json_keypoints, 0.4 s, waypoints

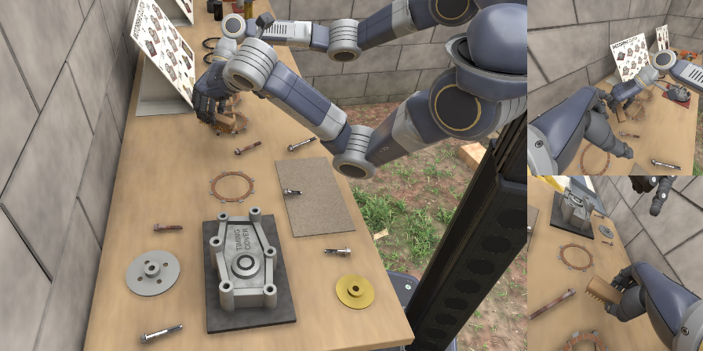R 613 -70 103, 3 15 -99, 17 97 15, 26, tips 15 24 124, 22 65 125, 4 65 126, -12 65 122, -28 61 109. L 516 3 252, -11 -62 -78, -98 17 0, 71, tips 15 12 123, 15 -106 124, 6 -43 74, -10 -40 66, -21 -39 60. Base. Camera 239 748 718, 20 -70 -68, -96 -28 1
{"right": {"points": [609.6, -88.0, 221.9, 608.8, -92.7, 99.7, 616.9, -47.6, 106.7], "thumb": [15.0, 24.0, 124.5], "index": [21.7, 65.5, 125.4], "middle": [4.0, 65.1, 126.0], "ring": [-12.3, 64.7, 121.7], "little": [-27.7, 61.3, 109.4]}, "left": {"points": [528.8, 77.7, 344.9, 470.9, 11.2, 251.6, 560.9, -4.8, 251.8], "thumb": [14.9, 11.9, 122.7], "index": [15.2, -105.6, 123.6], "middle": [6.0, -43.5, 74.1], "ring": [-9.8, -40.2, 66.3], "little": [-21.2, -39.1, 59.7]}, "base": [0.0, 0.0, 0.000]}

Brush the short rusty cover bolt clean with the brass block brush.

{"right": {"points": [609.5, -87.8, 227.1, 609.9, -85.4, 106.0, 615.5, -54.7, 110.8], "thumb": [14.9, 56.1, 113.4], "index": [20.7, 48.5, 119.5], "middle": [4.3, 56.7, 123.4], "ring": [-11.8, 59.0, 120.3], "little": [-26.7, 61.3, 109.4]}, "left": {"points": [531.5, 82.2, 341.6, 477.8, 17.5, 246.6, 558.1, 1.1, 247.7], "thumb": [14.9, -0.1, 124.8], "index": [15.2, -94.6, 125.6], "middle": [6.2, -44.1, 74.4], "ring": [-10.1, -39.9, 66.5], "little": [-21.8, -39.1, 60.1]}, "base": [0.1, 0.0, 0.000]}
